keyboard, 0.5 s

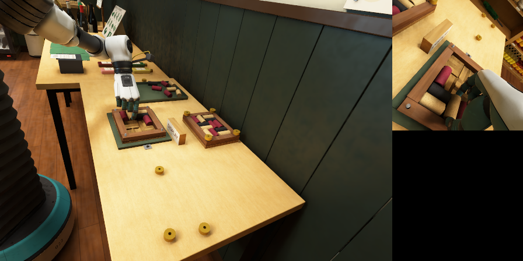R -181 389 686, -7 99 14, 47 16 -87, 27, tips 14 17 124, 14 75 125, 6 45 63, -10 43 56, -22 41 51. Base. Camera 430, 8 53 84, 99 -15 0

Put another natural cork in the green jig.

> d1 f1 x15 thumb 0 -10 3 index -1 9 3
